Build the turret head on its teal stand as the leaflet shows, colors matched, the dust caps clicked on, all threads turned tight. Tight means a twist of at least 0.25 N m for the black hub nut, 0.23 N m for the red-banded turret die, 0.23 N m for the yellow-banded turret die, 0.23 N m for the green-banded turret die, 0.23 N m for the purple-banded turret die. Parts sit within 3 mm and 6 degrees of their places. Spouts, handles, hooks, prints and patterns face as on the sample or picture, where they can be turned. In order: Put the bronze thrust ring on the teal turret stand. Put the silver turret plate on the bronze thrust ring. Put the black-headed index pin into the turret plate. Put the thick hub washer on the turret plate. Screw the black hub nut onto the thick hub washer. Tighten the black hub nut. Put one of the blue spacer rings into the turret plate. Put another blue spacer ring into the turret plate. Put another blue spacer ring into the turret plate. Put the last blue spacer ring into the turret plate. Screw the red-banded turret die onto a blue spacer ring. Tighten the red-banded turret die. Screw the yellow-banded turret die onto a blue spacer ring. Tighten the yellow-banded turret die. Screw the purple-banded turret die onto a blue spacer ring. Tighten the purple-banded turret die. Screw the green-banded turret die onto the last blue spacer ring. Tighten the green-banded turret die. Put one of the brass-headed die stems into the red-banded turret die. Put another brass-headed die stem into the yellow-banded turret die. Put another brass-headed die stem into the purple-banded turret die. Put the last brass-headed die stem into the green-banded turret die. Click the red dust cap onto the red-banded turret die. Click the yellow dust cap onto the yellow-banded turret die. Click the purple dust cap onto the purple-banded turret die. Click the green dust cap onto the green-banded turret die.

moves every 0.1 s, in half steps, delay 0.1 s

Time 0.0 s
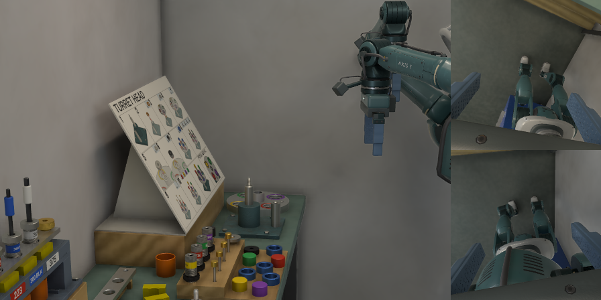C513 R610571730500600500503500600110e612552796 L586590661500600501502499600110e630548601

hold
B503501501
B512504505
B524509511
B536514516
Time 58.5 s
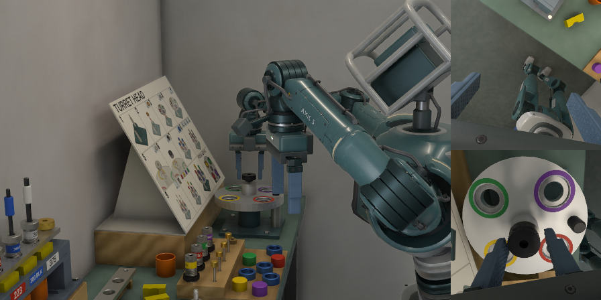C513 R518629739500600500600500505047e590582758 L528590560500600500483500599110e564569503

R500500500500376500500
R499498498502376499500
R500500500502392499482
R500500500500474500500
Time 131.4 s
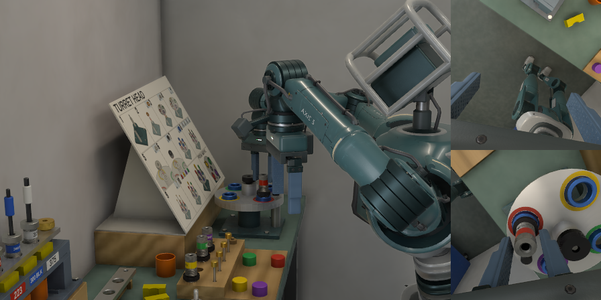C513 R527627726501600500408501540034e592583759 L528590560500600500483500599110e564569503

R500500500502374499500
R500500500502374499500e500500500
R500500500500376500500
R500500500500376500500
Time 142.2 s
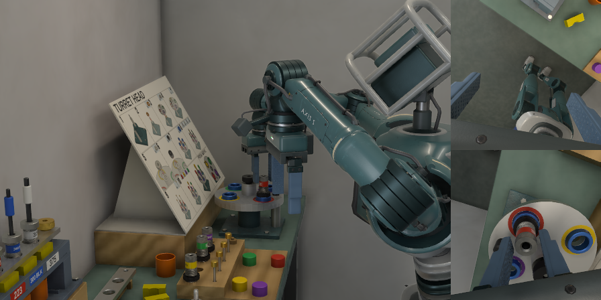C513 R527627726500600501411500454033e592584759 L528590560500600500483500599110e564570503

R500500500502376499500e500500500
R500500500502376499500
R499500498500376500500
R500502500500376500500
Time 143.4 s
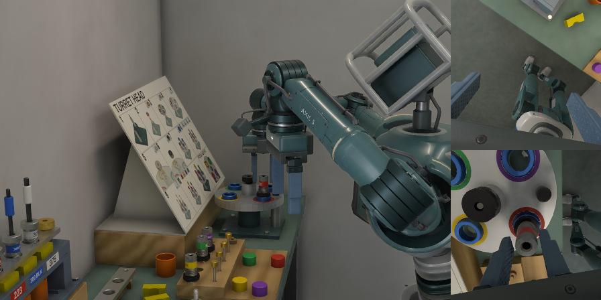C513 R527627726499600499600501503033e592586759 L528590560500600500483500599110e564570503

R500500500502376499500e497498499
R500500500502376499500
R500500500500376500500
R500500500500392500482
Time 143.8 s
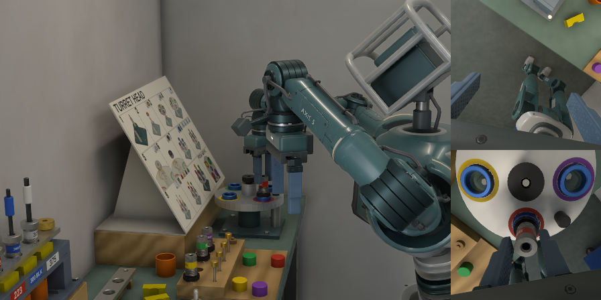C513 R527627726500600499560500580033e592586759 L528590560500600500483500599110e564569503

R500500500500474500500
R500500500500566500500e502492499
R500500500500614500500
R500500500500624500500
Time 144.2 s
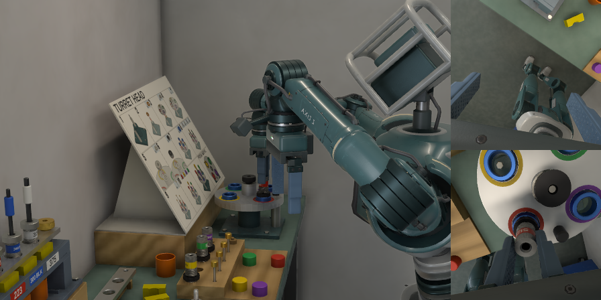C513 R527627726500600499541500591026e592587759 L528590560500600500483500599110e564570503

R499500498498624501500
R499500498498624501500
R499500498498626501500e504492500
R500500500500454500500
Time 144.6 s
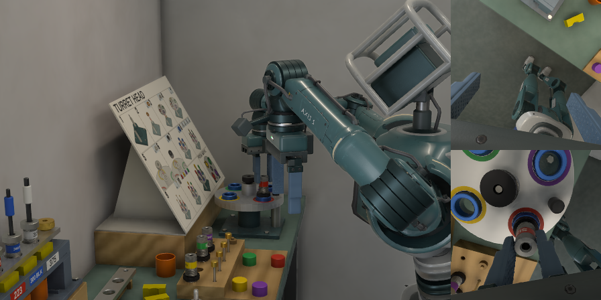C513 R527627726500600500597500526026e592586759 L528590560500600500483500599110e564570503

hold
hold
hold
hold
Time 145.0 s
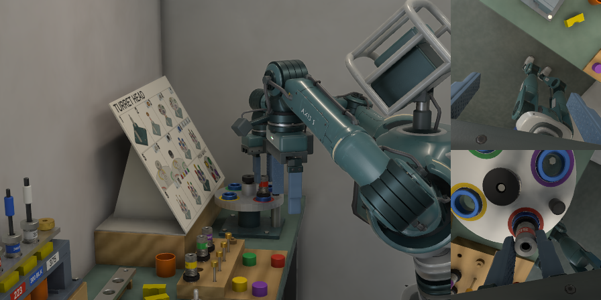C513 R527627726501600499590500543026e592586759 L528590560500600500483500599110e564570503

R500500500500498500520
hold
hold
hold
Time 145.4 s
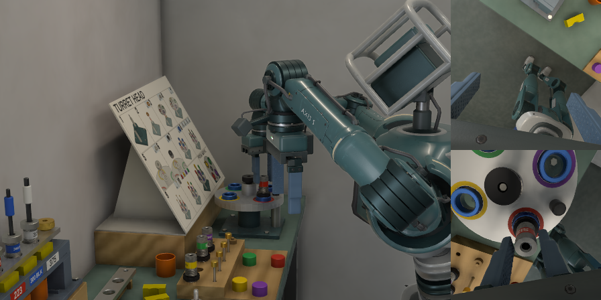C513 R527627726501600500590500544036e592586759 L528590560500600500483500599110e564570503

hold
hold
R500506500
R500518500
R500530500
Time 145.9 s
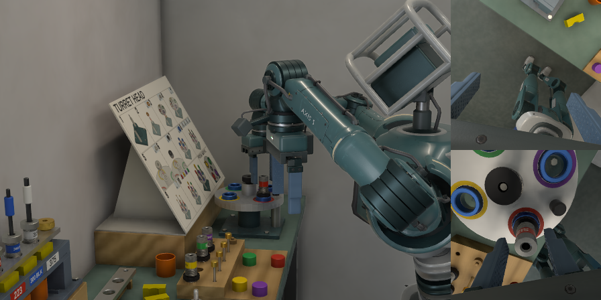C513 R527628726501600500590500544046e592586759 L528590560500600500483500599110e564570503

R500538500
R500534500
R500522500
R500512500501500502460
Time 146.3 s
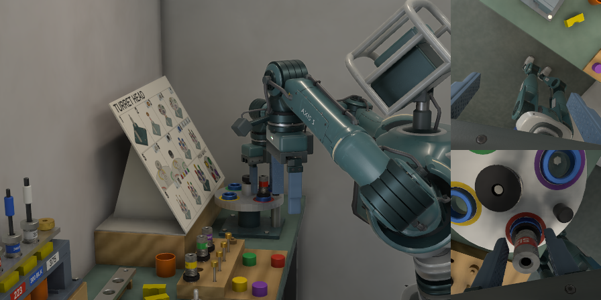C513 R527635726501600500590499544046e593588760 L528590560500600500483500599110e564570503

R500506500500500500460
R500502500500500500460
R498498501500500500464
hold
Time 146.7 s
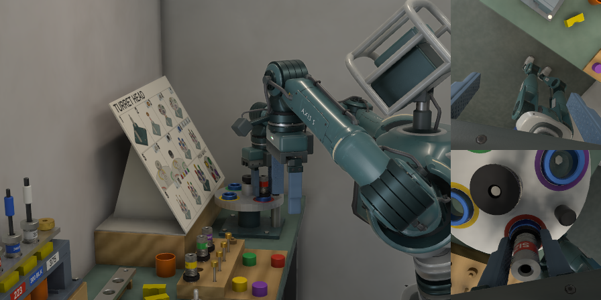C513 R527636726500600500590500544036e593589760 L528590560500600500483500599110e564570503

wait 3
R498498501500550500500
R498498501498598501500
R500500500498626501500
R500500500501618502500
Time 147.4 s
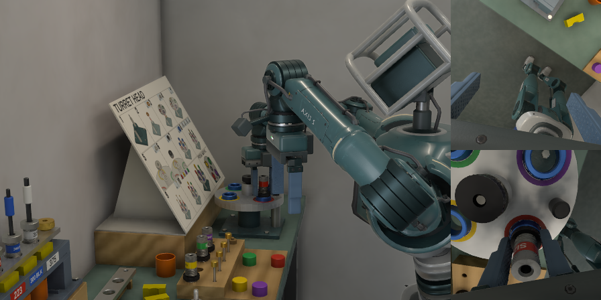C513 R527636726501600499599500513035e593589760 L528590560500600500483500599110e564570503

R499500498500580500500
R499500498499534503500
R498500501499510503500
hold
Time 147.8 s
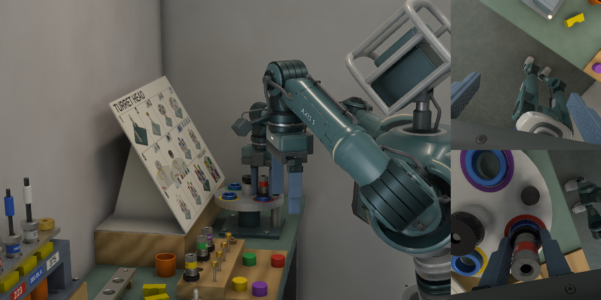C513 R527636726500600499591500459035e593589760 L528590560500600500483500599110e564570503

hold
R498500501500524500500
R498500501500548500500e503494501
R498500501500562500500
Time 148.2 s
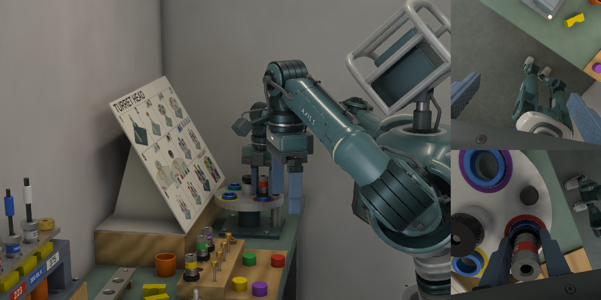C513 R527636726500600499589500455035e593589760 L528590560500600500483500599110e564570503

R498500501501560502500
R498500501501542502500
hold
hold
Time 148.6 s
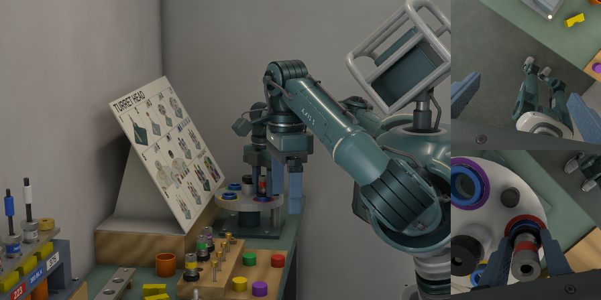C513 R527636726500600500568500427036e593589760 L528590560500600500483500599110e564569503

hold
R498500501500502500510
R498500501500502500509
hold
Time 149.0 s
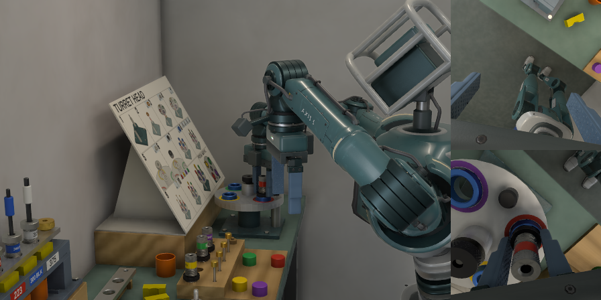C513 R527636726500600500566500425041e593589760 L528590560500600500483500599110e564569503

hold
R502488499
R502470499
R499444498
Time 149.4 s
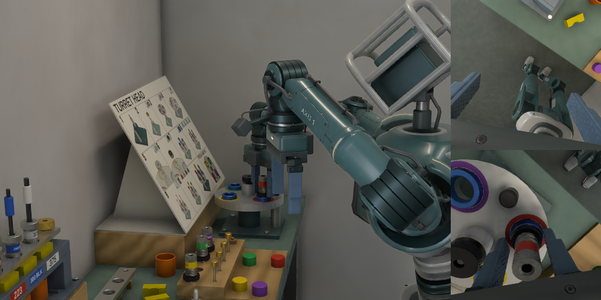C513 R527635726500600500566500425044e593588760 L528590560500600500483500599110e564569503

R497420495500498500500
R487422473500490500500
R471454436500476500500e446462477
R458488409500468500489e424468467
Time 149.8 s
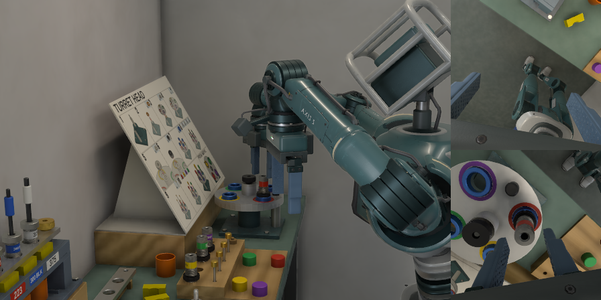C513 R526621724499600499568500427044e590584759 L529590560500600500483500599110e564569503

R453504400500464500500e419478463
R452512398500464500500e416484456
R452512398500464500500e416486448
R451512397500462500500e417488441
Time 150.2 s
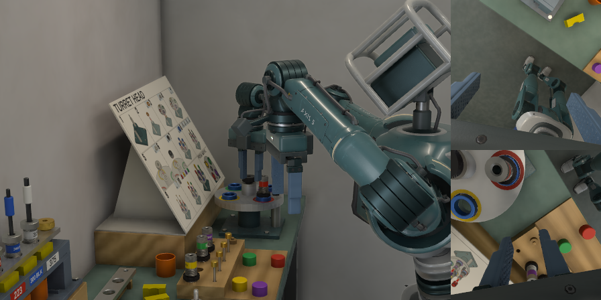C513 R516621704500600500584500446033e573579751 L528590560500600500483500599110e564569503

R452512398500462500500
R452512398498464501500
R451510397498464501500
R451510397501464502500
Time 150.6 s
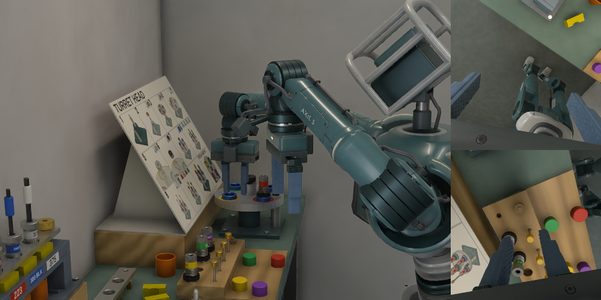C513 R506623683500600500596499471033e556577737 L528590560500600500483500599110e564569503

R453512400501464502500
R454512397498462501500
R452510398498462501500
R452510398501464502500
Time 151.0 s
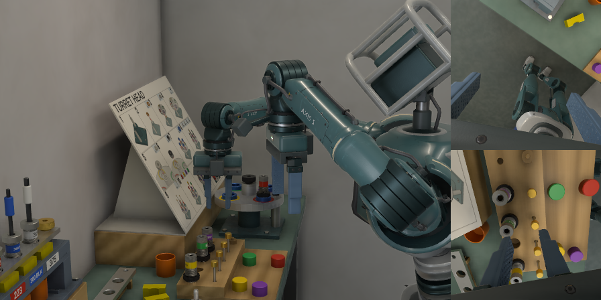C513 R496625661500600500600500497033e542578719 L528590560500600500483500599110e564570503

R452510398501464502500
R455516404500466500500
R461528419498470501500
R471536445499478503500
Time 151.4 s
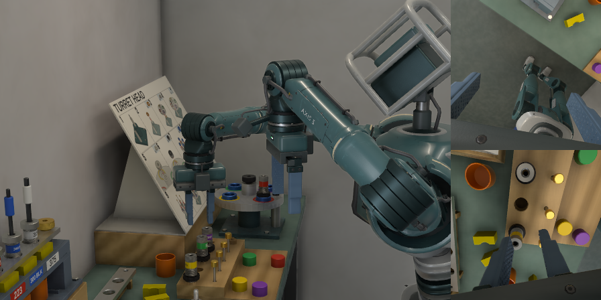C513 R486628639501600500597499523033e534580696 L528590560500600500483500599110e564569503

R484540472
R493532492
R498516501500500500500
hold
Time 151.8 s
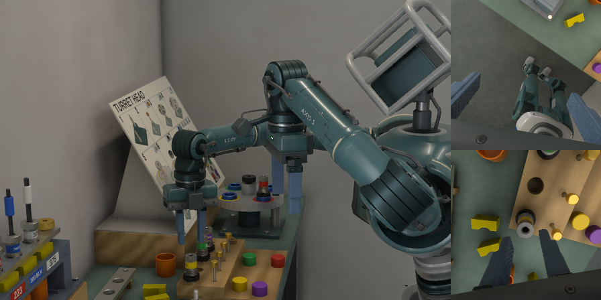C513 R482635632500600500594500533033e533584687 L528590560500600500483500599110e564570503

hold
R500514500
R498530501
R498540501500498500500
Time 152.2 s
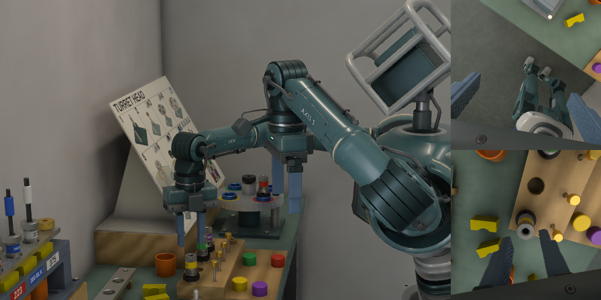C513 R482637632500600500594500533033e533585687 L528590560500600500483500599110e564570503

R499540498
R501536497
R502528499
R500516500
